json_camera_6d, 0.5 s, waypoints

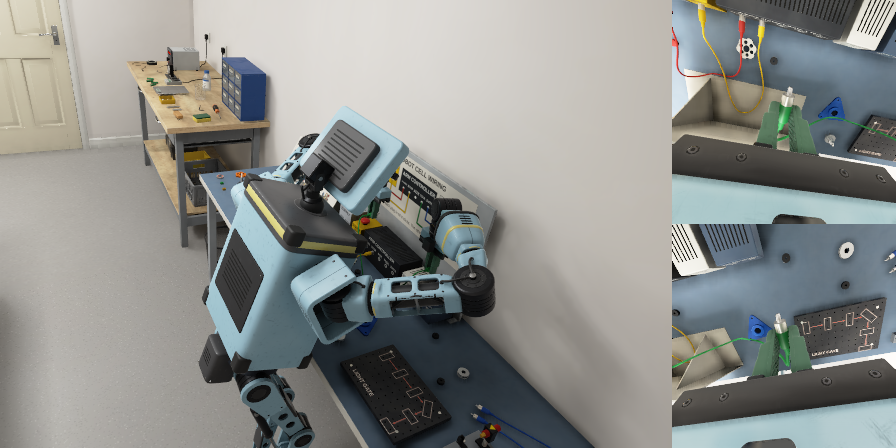R 292 136 1488, -12 85 52, 48 50 -72, 13. L 131 -38 1737, -12 84 53, 47 52 -71, 13. Base. Camera 1156, 12 -85 -52
{"right": {"position": [0.292, 0.136, 1.488], "rotation": [0.870, -0.163, 0.465, 0.479, 0.504, -0.719], "gripper": 0.013}, "left": {"position": [0.131, -0.038, 1.737], "rotation": [0.874, -0.160, 0.458, 0.469, 0.520, -0.714], "gripper": 0.013}, "base": [0.000, 0.000, 0.000]}

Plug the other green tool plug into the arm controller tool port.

{"right": {"position": [0.292, 0.136, 1.487], "rotation": [0.870, -0.167, 0.464, 0.480, 0.502, -0.720], "gripper": 0.000}, "left": {"position": [0.131, -0.038, 1.736], "rotation": [0.872, -0.168, 0.459, 0.474, 0.522, -0.709], "gripper": 0.000}, "base": [0.000, 0.060, -0.002]}
